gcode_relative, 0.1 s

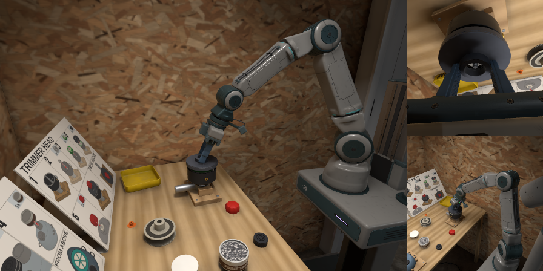R 585 -87 989, 39 -6 -92, 16 99 0, 45. Base. Camera 743 654 1341, -20 -92 -34, -98 21 0

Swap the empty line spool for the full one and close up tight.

G91 G1 X0.5 Y0.5 Z-1.5 A0.0 B0.0 C0.0 S32.4
